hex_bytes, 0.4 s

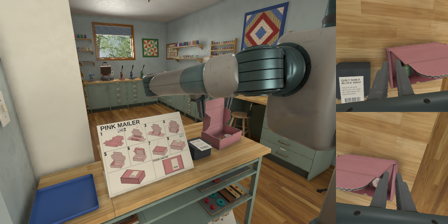R 420 354 1178, -17 98 -12, 82 21 54, 16. L 215 353 1027, 16 98 12, 76 -20 62, 16. Base. Camera 544, 0 30 95, 100 1 0

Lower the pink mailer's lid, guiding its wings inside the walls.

7FE7F4803800800800DF97FF80B810800800800DF9800800800
